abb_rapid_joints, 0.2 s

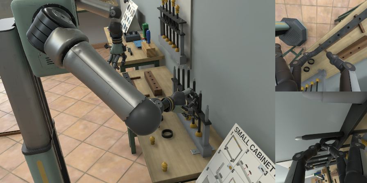R joints 47 39 -110 102 53 -29 -133, 580 -58 1014, 89 40 -21, -17 -13 -98, 0, tips 0 -9 144, 23 88 140, 0 7 147, -23 101 131. L joints 102 93 -124 121 -71 -12 -19, 320 465 1000, 0 1 -100, 71 71 0, 27, tips 0 24 145, 23 -102 129, 0 -22 147, -23 -102 129. Torso joints 909. Base. Camera 178 -1009 1618, 14 87 -48, 98 -20 -8
T_ROB_R: MoveAbsJ [47.4,39.3,-109.8,102.2,53.0,-28.9,-132.6], vmax, fine, tool0;
T_ROB_R: g_MoveTo 0.0;
T_ROB_R: Set_thumb [0.0,-9.0,143.7];
T_ROB_R: Set_index [23.0,88.5,140.4];
T_ROB_R: Set_middle [0.0,6.9,146.5];
T_ROB_R: Set_ring [-23.0,100.8,130.8];
T_ROB_L: MoveAbsJ [101.7,92.7,-124.4,120.8,-70.5,-12.3,-18.9], vmax, fine, tool0;
T_ROB_L: g_MoveTo 27.3;
T_ROB_L: Set_thumb [0.0,23.5,145.0];
T_ROB_L: Set_index [23.0,-102.5,129.1];
T_ROB_L: Set_middle [0.0,-21.5,146.9];
T_ROB_L: Set_ring [-23.0,-102.4,128.9];
Set_torso [909.5];
Set_base [0.0,0.0,0.0];

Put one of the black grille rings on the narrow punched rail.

T_ROB_R: MoveAbsJ [47.3,39.2,-109.8,102.1,52.9,-28.9,-132.5], vmax, fine, tool0;
T_ROB_R: Set_thumb [0.0,-8.9,143.3];
T_ROB_R: Set_index [23.0,89.8,139.9];
T_ROB_R: Set_middle [0.0,7.1,146.7];
T_ROB_R: Set_ring [-23.0,100.2,130.5];
T_ROB_L: g_MoveTo 27.5;
T_ROB_L: Set_thumb [0.0,23.7,145.1];
T_ROB_L: Set_index [23.0,-102.5,129.0];
T_ROB_L: Set_middle [0.0,-21.4,147.0];
T_ROB_L: Set_ring [-23.0,-101.9,129.4];
Set_base [0.1,0.1,0.0];
